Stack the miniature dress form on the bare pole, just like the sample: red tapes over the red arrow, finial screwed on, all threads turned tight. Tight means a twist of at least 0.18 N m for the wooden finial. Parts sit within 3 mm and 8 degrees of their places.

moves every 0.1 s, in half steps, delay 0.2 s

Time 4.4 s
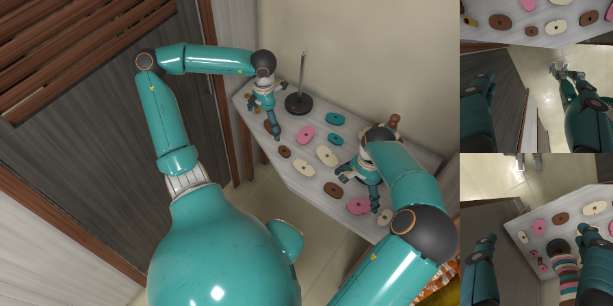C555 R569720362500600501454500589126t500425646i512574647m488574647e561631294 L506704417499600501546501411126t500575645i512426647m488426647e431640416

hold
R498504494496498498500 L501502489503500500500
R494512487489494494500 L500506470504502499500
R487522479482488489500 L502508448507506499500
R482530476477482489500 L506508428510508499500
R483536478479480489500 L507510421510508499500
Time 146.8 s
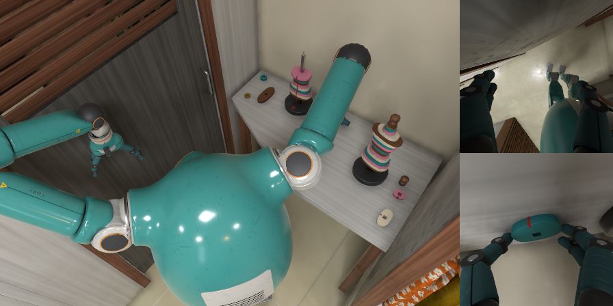C555 R582772473534579551426490566071t500455645i512547647m488540647e565655422 L388709388490599503593508535126t500575645i512426647m488426647e356622328

R499496501t500522496i500476497m500490498
R497478503t500515499i500480499m500499500e515484484
R497454503t500508499i500483499m500507501e527466468
R493430501501502499500t500505500i500485500m500510502e540456451
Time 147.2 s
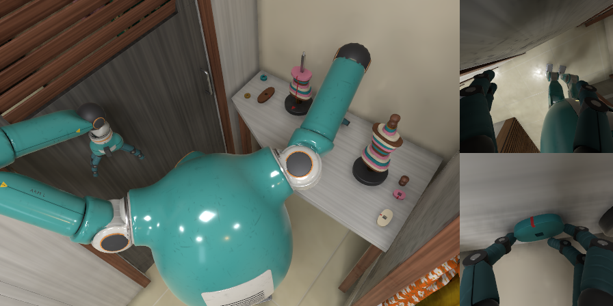C555 R582771473534579550426490566061t500459645i512550646m488525644e566653421 L388709388490599503593509535126t500575645i512426647m488426647e356622329

R487414501501504499500t500504500i500487500m500509501e542452441
R480402502500506500500t500503500i500488500m500507501e529442439
R476394506501508501500t500503500i500490500e517444444
R473394506501510499500t500504500i500489500e513452446 Le503498500
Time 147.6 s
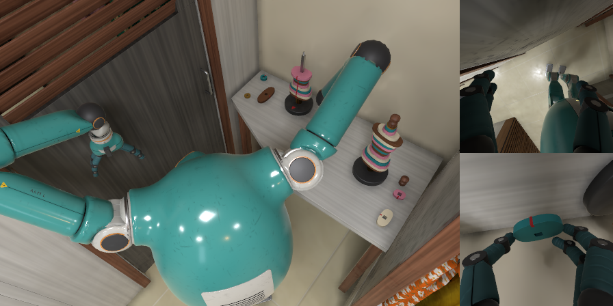C555 R579753473535579550427490568068t500457646i512549647m488535646e574643409 L388709388490599503593509535126t500575645i512426647m488426647e356622328

R471394510501510499500t500508500i500486500m500499500e513464448
R471398515500510500500t500512499i500483499m500496499e512474457
R470394524500510500500t500514498i500483498m500494499e506480468
R474392531501512499500i500483499e501486480
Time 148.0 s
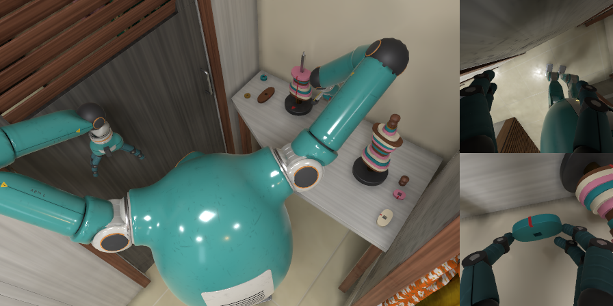C555 R573731475538579548432489573069t500456646i512547647m488536646e577634398 L388709388490599503593509535126t500575645i512426647m488426647e356622329

R475400533499512499500t500511499i500485499m500499500e492490497
R474398540499510499500t500508500i500487500m500502501e484488506
R466400541500510500500t500505500i500488500m500504501e479490516
R455410543500510500500t500504500i500490500m500505501e466490531
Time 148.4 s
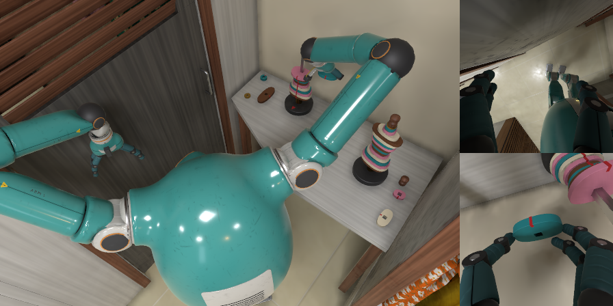C555 R568708482543579545438489578067t500457645i512548647m488533646e576632396 L388709388490599503593509535126t500575645i512426647m488426647e356622328

R439432546497510500500e448490547
R421456552499508499500t500506500i500488500m500502500e433494560
R418476549500506500500t500509499i500485499m500498499e434500559
R443492532500504500500t500512499i500484499m500495499e457504541
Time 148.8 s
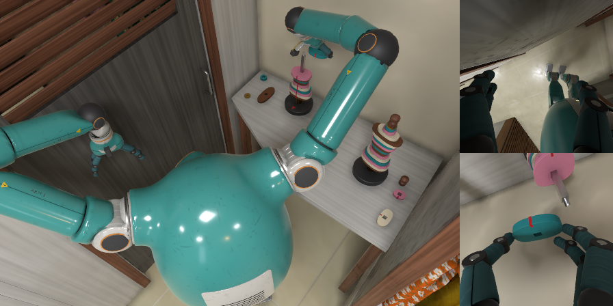C555 R555693491546579540444491582070t500456646i512548647m488537647e565630405 L388709388490599503593509535126t500575645i512426647m488426647e356622328

R471500515t500513499i500483499e480506520
Rt500512499i500485499e500506508
R499500501t500510499i500487499m500501500
Rt500508499i500488499m500503500e510506502
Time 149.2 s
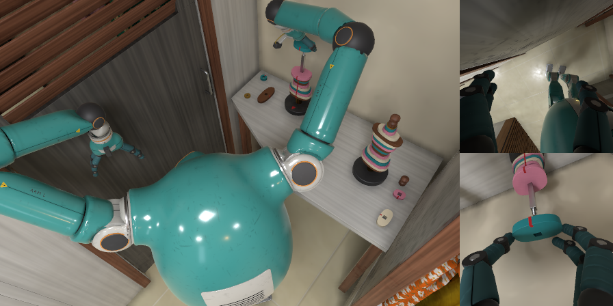C555 R547692495547579539446491583067t500456646i512547647m488533646e559631411 L388709388490599503593509535126t500575645i512426647m488426647e356622328

Rt500506500i500489500m500504501
Rt500505500i500490500m500504501
hold
Rt500507500i500487500m500500499
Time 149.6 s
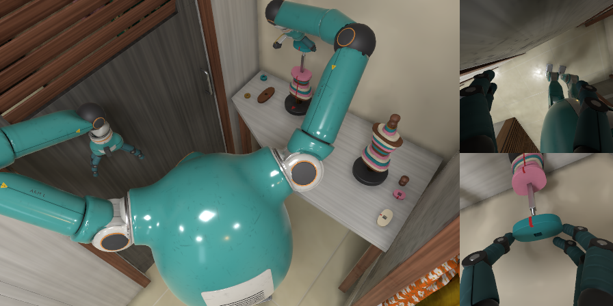C555 R547692496546579540445490583069t500456646i512548647m488536647e560632411 L388709388490599503593508535126t500575645i512426647m488426647e355623328

Rt500511499i500485499m500497499
R500506500t500513499i500483499m500495499
R501514499i500484499e510510505
R503522497t500511499i500486499m500499500e515518505 Le503496500
R503530497t500509499i500487499m500501500e515522508
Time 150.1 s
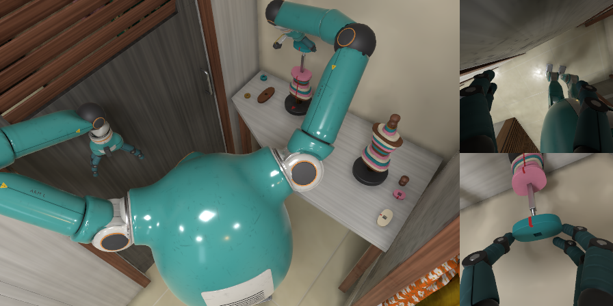C555 R547693495546579539445490583067t500456646i512547647m488533646e561633412 L388709388490599503593508535126t500575645i512426647m488426647e355623328

R501530499t500507500i500489500m500503501e507512505
R501532499t500505500i500489500m500504501
R500522500i500490500
R499520499t500506499i500488500
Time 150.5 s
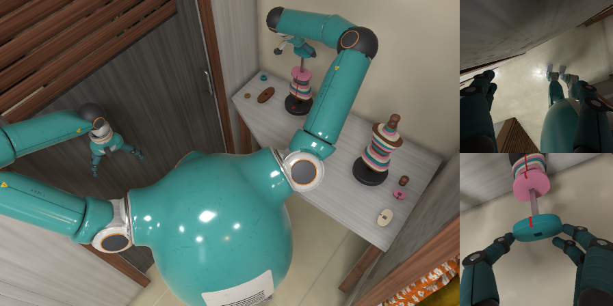C555 R548699495546579539445490583068t500456646i512548647m488535646e563636413 L388709388490599503593509535126t500575645i512426647m488426647e356621328

R500518500t500509499i500485499m500498499
R500516500t500512498i500484499m500496499
R500522500t500512499
R500532500t500510499i500486499m500499500
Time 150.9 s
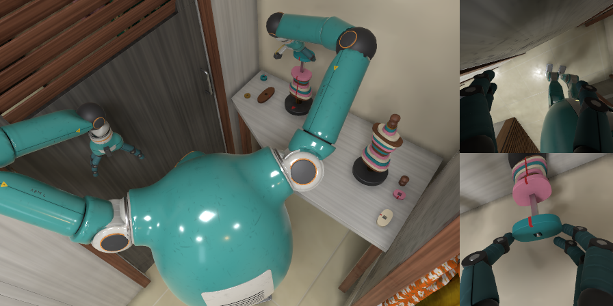C555 R548703495546579540445490583068t500456645i512547647m488535646e562637414 L388709388490599503593509535126t500575645i512426647m488426647e356621328

R500548500t500507500i500488500m500502501
R500564500t500506500i500489500m500504501
R500570500t500505500i500490500
R500554500
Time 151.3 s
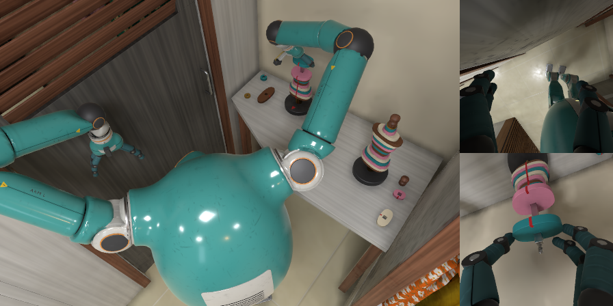C555 R547713495546579539445491583068t500456645i512548647m488535647e561639416 L388709388490599503593508535126t500575645i512426647m488426647e356621328

R500534500t500507500i500487500m500500499
R500520500t500510499i500485499m500498499
R501512499t500511499i500484499m500497499
R501506499
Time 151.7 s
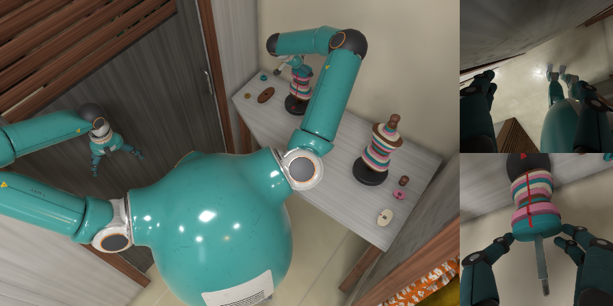C555 R547722495546579539445491583069t500456646i512548647m488536646e559641419 L388709388490599503593508535126t500575645i512426647m488426647e356621328

R500504500t500510499i500487499m500499500
Rt500508500i500488500m500501501
Rt500507500
Rt500506500i500489500m500502501
Rt500506500
Rt500503500i500494500
R501500501t500501500i500499500m500499500
Rt500499500i500501500m500501500
Rt500498500i500503500m500502500
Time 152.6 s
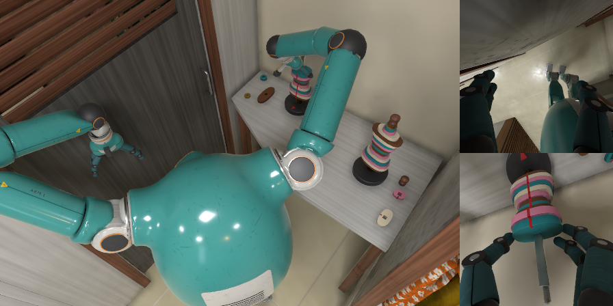C555 R547723495546579540445490583070t500455645i512548646m488536647e559641419 L388709388490599503593509535126t500575645i512426647m488426647e356621329

R500494497t500497500i500504500m500504500
R495484491496494501500t500494500i500506500m500509500
R488474481493488501500t500490500i500509500m500517500
R485474465489484499500t500492500i500505500
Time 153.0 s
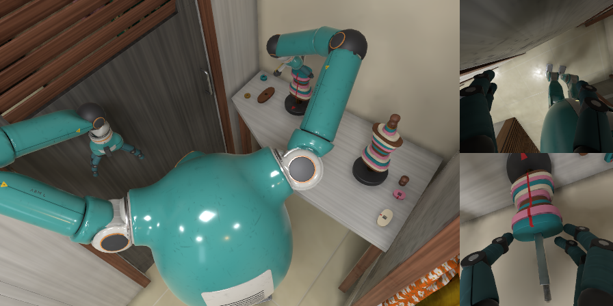C555 R547721494546580539444491583077t500452646i512552646m488540647e560641418 L388709388490599503593509535126t500575645i512426647m488426647e356622328

R488484444484478501500t500507500i500491500m500496500
R492502422477468502500t500509500i500488500e560506460
R494520406472458501500t500512500i500488500e572518455
R496534402469450501500t500508500i500489500e572528455
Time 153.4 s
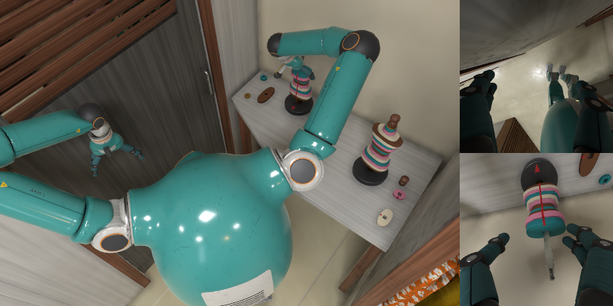C555 R544718483539584537431500572078t500452646i512550647m488545647e569639411 L388709388490599503593508535126t500575645i512426647m488426647e356622328

R498542405469448501500t500505500i500495500m500497500
R500546409467444502500i500495500
R498550413469442504500t500500499i500494500m500494499
R499554415469442504500t500501500i500498500m500499500
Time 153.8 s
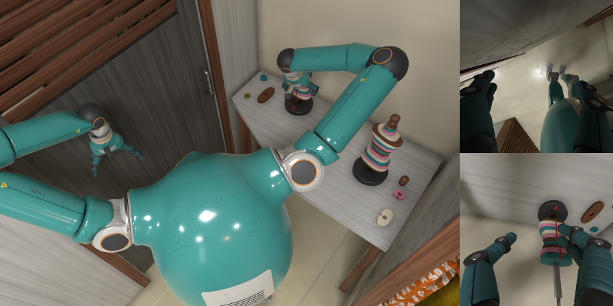C555 R544727462525592530409513539065t500459646i512541647m488540647e584647402 L388709388490599503593508535126t500575645i512426647m488426647e356622328

R498558416471440504500
R498560419474440504500m500502500
R496562420476442506500
R495562419476442506500
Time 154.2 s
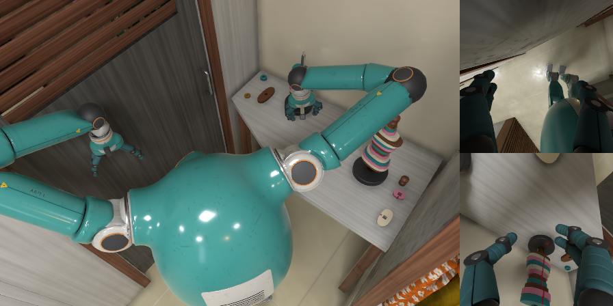C555 R543739444512597519401514493062t500460646i512539646m488539647e593656393 L388709388490599503593508535126t500575645i512426647m488426647e356622328

R495562416478442506500e519522473
R498560413483446507500
R499558418487454506500
R498558429488462505500
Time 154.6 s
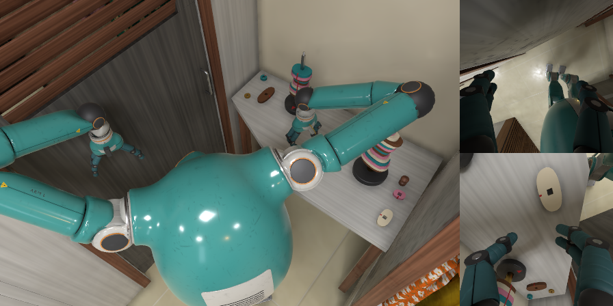C555 R542753426503600507413506451062t500460646i512539646m488539647e598662387 L388709388490599503593508535126t500575645i512426647m488426647e356622328

R497552449493472504500
R499538472
R501524489499496501500
R500514497
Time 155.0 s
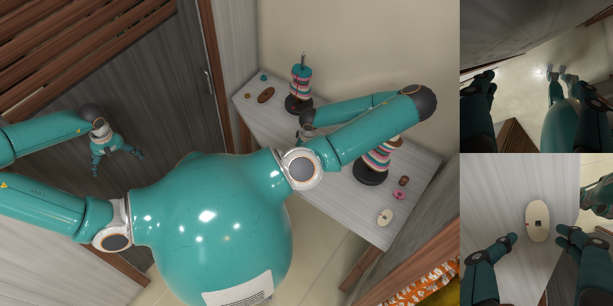C555 R542763415500600502425501434062t500460646i512539646m488539647e597662389 L388709388490599503593508535126t500575645i512426647m488426647e356622328

hold
hold
hold
R501512499e481480527
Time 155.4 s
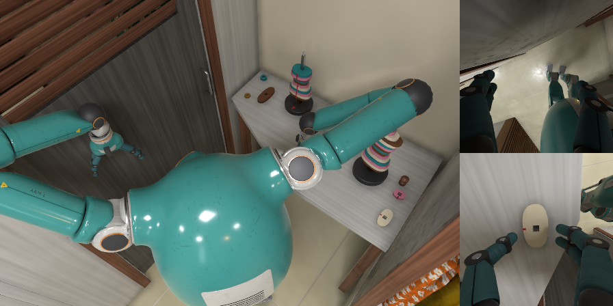C555 R542765414500600501425501434062t500460646i512539646m488539647e596660391 L388709388490599503593509535126t500575645i512426647m488426647e356622328

R503526500e462466553
R501530501e450466561
R500532500t500504500i500496500m500496500e456484556
R499524499500500500500t500512500i500488500m500488500e468492539
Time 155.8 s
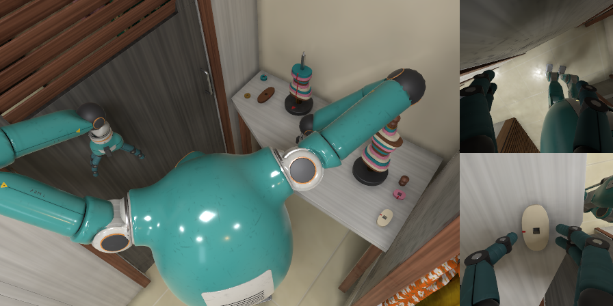C555 R542770414500600501425501434062t500460646i512539646m488539647e589655400 L388709388490599503593509535126t500575645i512426647m488426647e356622329

R501516499t500512500i500488500m500488500e476498527
R500508500t500503500i500498500m500498500e483492517
R500506500t500510497i500493498m500493498e486492515
R500504500t500520493i500486496m500486496
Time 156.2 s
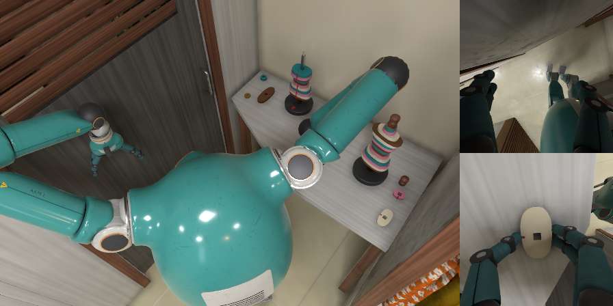C555 R542773414500600501425501434047t500468646i512531647m488532647e583653406 L388709387490599503593508535126t500575645i512426647m488426647e356622328

Rt500526491i500481495m500481495
hold
R501500501i500480496m500481496
R501484504499508499500
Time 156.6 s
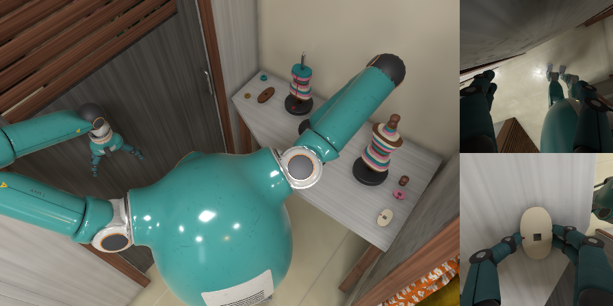C555 R542774414499600501425500434044t500470645i512531646m488531646e582653407 L388709388490599503593508535126t500575645i512426647m488426647e356622328

R500466508499516499500t500524492i500480495
R496446517497528497500e549510440
R493432528496538496500e556528434
R489424542493548495500e534520459
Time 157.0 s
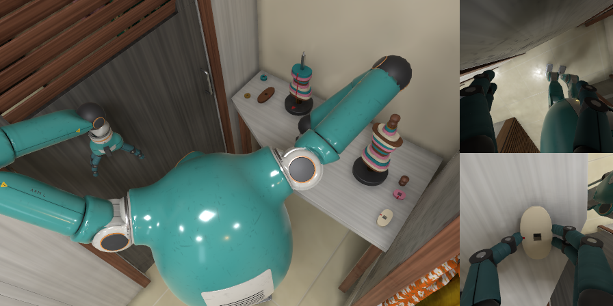C555 R542767416501600500418501443044t500470645i512530646m488531646e588653400 L388709388490599503593508535126t500575645i512426647m488426647e356622328

R487424554493558493500
R484428563495562491500
R482430567496564493500
R486434566499566493500
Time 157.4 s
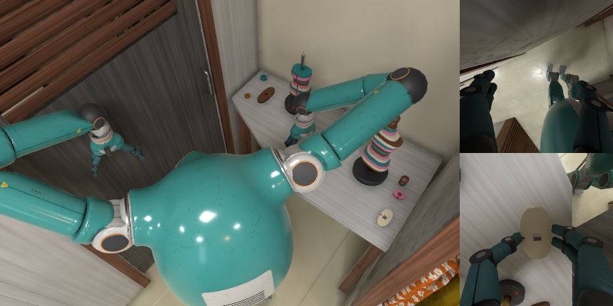C555 R539751427504600495402503480044t500470645i512530646m488531646e590652397 L388709388490599503593509535126t500575645i512426647m488426647e356621328

R489436563500568492500e455452521
R494434559500568492500e458456516
R500432557500568492500
R509430546500570492500
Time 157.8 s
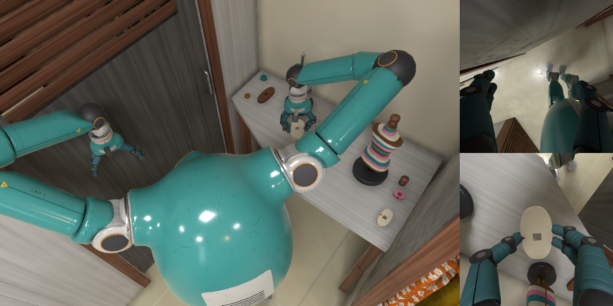C555 R536736440506599492405508530044t500470645i512530646m488531646e581642401 L388709388490599503593509535126t500575645i512426647m488426647e356622328

R516426539503568492500
R519426537505568493500
R518426535506568492500
R512424538506570492500
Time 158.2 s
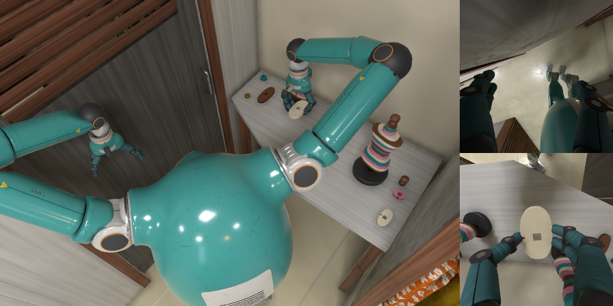C555 R539721449506599490432511573044t500470645i512530646m488531646e579638399 L388709388490599503593508535126t500575645i512426647m488426647e356622328

R506426540505570493500
R502428547506568495500
R501430555507568496500e464474511
R505440565509568498500e469492525
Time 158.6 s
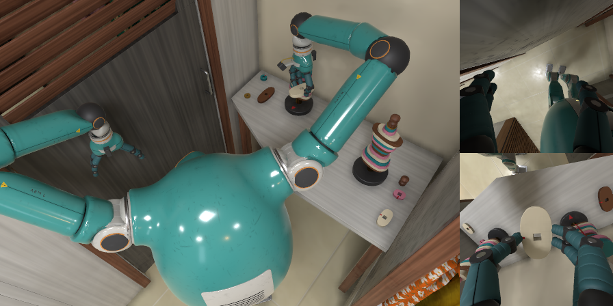C555 R541705458505599491478510597044t500470645i512530646m488531646e574632399 L388709388490599503593509535126t500575645i512426647m488426647e356622328

R508452576509566498500e469506541
R514466584509564498500e468514548
R517478592510562499500e464522553 Le500500500
R521492596508558500500e460534560 Le500502503
